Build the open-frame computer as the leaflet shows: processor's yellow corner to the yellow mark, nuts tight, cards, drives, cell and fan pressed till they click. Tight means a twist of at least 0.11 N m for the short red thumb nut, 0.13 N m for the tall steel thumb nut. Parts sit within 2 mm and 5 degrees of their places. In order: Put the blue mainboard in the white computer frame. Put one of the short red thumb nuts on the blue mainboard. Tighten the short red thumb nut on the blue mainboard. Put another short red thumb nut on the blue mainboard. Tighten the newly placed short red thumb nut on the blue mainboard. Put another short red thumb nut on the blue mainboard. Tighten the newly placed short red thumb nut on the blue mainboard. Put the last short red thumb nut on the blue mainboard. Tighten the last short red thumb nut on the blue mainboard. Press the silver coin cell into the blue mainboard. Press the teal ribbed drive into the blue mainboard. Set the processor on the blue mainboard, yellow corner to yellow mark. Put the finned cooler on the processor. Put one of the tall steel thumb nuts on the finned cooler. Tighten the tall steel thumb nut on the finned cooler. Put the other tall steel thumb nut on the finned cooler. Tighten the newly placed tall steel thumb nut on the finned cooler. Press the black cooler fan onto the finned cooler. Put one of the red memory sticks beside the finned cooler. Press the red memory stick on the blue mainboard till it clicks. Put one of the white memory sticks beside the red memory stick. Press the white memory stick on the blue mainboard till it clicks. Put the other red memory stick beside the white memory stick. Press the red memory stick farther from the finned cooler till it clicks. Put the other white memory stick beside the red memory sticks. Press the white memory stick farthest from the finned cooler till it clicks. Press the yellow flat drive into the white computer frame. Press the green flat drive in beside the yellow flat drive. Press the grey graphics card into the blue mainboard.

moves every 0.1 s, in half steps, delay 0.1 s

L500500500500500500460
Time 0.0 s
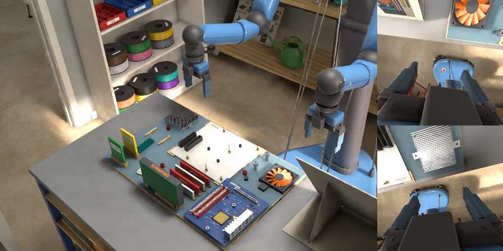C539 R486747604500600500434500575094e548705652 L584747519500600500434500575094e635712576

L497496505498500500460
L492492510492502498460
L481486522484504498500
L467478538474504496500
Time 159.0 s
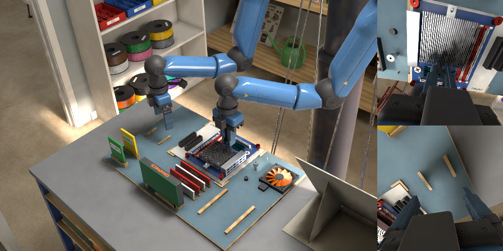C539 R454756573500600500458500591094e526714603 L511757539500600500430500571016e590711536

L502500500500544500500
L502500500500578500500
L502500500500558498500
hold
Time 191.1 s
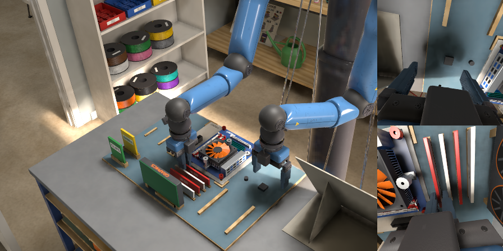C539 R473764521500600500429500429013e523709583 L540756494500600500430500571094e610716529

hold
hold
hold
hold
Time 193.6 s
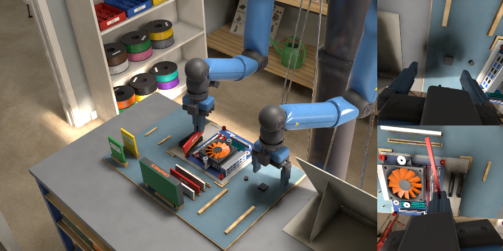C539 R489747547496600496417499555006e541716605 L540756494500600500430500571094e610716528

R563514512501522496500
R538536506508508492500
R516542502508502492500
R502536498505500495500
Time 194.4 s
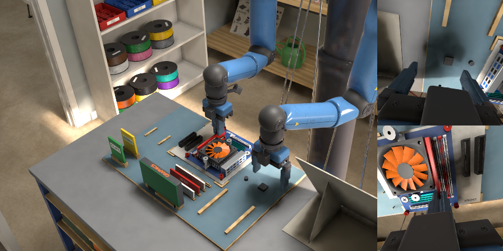C539 R503755550500600500429500571006e548717613 L540756494500600500430500571094e610716528

hold
R500504500
R500510500
R500512500
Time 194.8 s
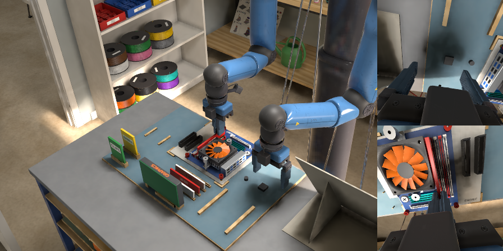C539 R503755550500600500429500571006e548717613 L540756494500600500430500571094e610716529

R500512500
R500512500502500502500
R500512500
R500508500500500500500
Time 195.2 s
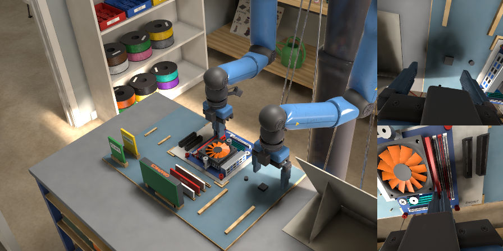C539 R503758550500600500429500571006e548717614 L540756494500600500430500571094e610716529

hold
hold
R500502502
R500500502500500498510
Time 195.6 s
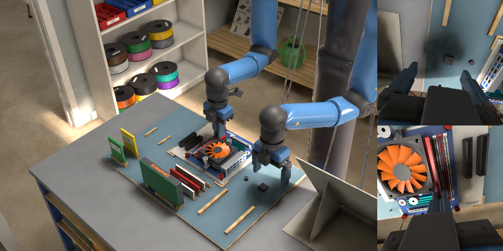C539 R503758550499600500429500571006e548717614 L540756494500600500430500571094e610716529

R500500502500500498505
hold
R500500502502500500500
hold
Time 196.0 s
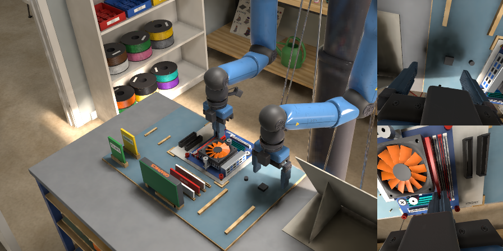C539 R503758550500600499429500571006e548717614 L540756494500600500430500571094e610716528

hold
R500496500
R500488500
R497480497
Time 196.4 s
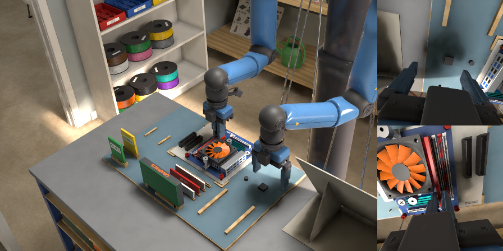C539 R503758550499600500429500571011e548717614 L540756494500600500430500571094e610716528

R486484491
R472492486
R462498479
R458500476
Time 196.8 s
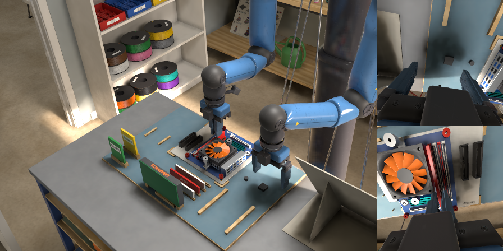C539 R501755549499600500429500571011e546717611 L540756494500600500430500571094e610716529

R471506483
R489514493
R500514500
R502512500
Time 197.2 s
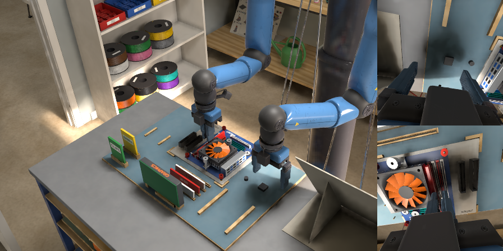C539 R494757545500600500429500571011e542716606 L540756494500600500430500571094e610716529

R502516500
R500522502
R500528502
R500526502
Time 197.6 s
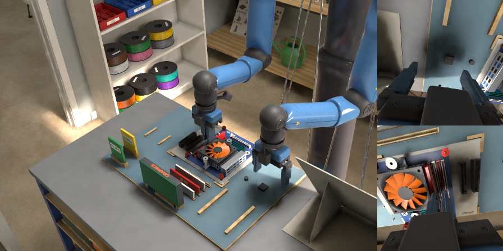C539 R494758545499600499429500571010e542716606 L540756494500600500430500571094e610716529

hold
hold
R502508502
R502492502
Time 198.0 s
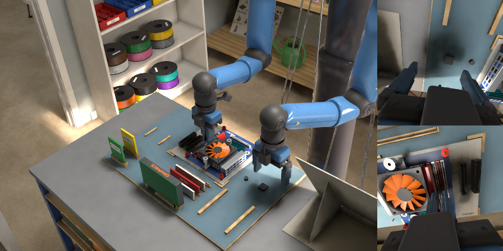C539 R494758545500600499429500571010e542716606 L540756494500600500430500571094e610716529

R500476500
R498464498500494500503
R492466488500478500500
R483474474500460500500
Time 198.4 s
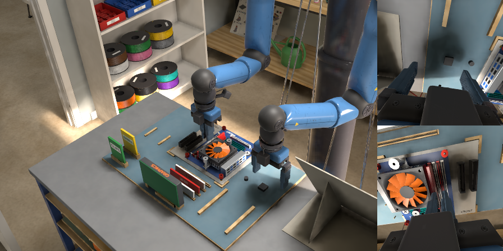C539 R493754544500600500428500569011e541716605 L540756494500600500430500571094e610716528

R470486459500438500500
R461496446500422500500
R458500441500414500500
R458502439500410500500
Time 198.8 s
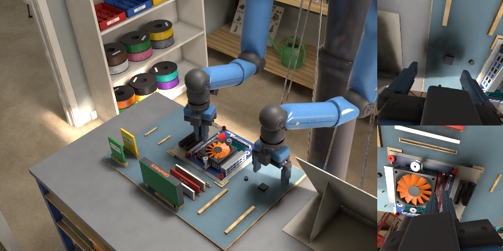C539 R488751536500600500405500532014e535715596 L540756494500600500430500571094e610716529

R458506441500410500500
R459514444500412502500
R462524449500418502500
R467532454500428500500
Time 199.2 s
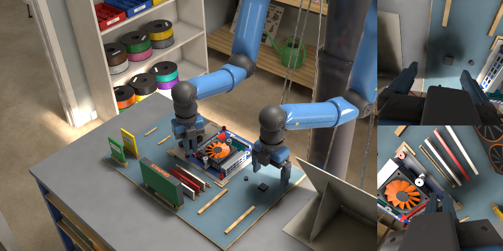C539 R478753523500600501406500465014e526710585 L540756494500600500430500571094e610716528

R474530468498450500500
R486524480498470502500
R494514492500486502500
hold
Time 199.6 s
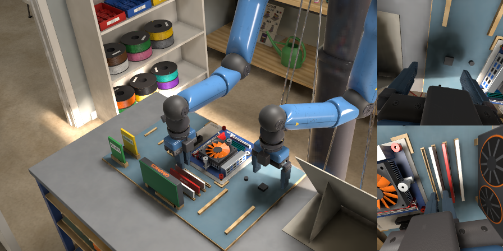C539 R473758516501600501426501433014e521707578 L540756494500600500430500571094e610716529

hold
hold
R508506492
R516514485498500500500
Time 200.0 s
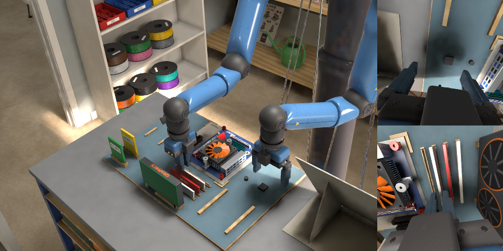C539 R472759515500600501429500430014e521707578 L540756494500600500430500571094e610716529

R515518487
R510520492
R502514492
R495504493
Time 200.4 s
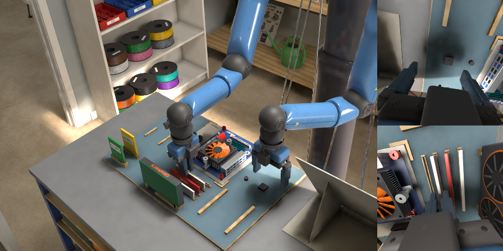C539 R475763513500600500429500430014e522707577 L540756494500600500430500571094e610716529

hold
hold
R500500500500500500487
hold
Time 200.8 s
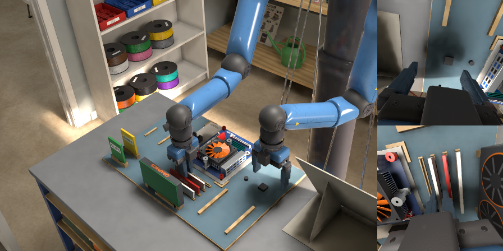C539 R474764512500600500429500430014e521706577 L540756494500600500430500571094e610716529

hold
hold
hold
hold
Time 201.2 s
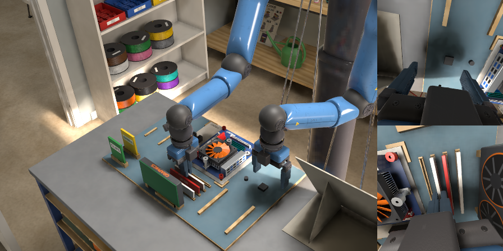C539 R474764512500600500429500430006e521706576 L540756494500600500430500571094e610716529

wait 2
R500482500
R502464502500506500500
R511452517500522500500
R519448533500540500500
